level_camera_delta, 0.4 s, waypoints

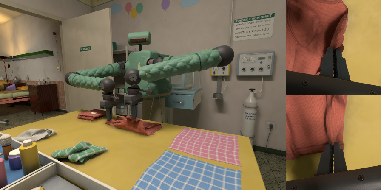R -217 284 883, 0 100 0, -50 0 -87, 4. L -50 232 743, 0 100 0, -50 1 -87, 4. Base. Camera 1143, 0 16 99, 100 2 0

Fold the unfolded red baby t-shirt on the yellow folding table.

R500500500500500500501 L521503530499501500502
